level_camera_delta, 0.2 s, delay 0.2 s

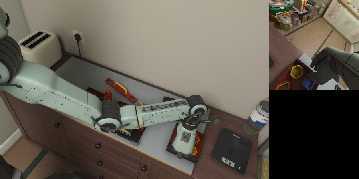R 290 890 493, 13 93 35, -33 37 -87, 16, tips 19 39 148, 31 74 150, 9 73 150, -14 48 79. Base. Camera 1798, 5 72 69, 100 -7 0

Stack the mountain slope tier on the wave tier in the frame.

R504519493499508500500t500500500i500500500m500499500r500500500 B500500500
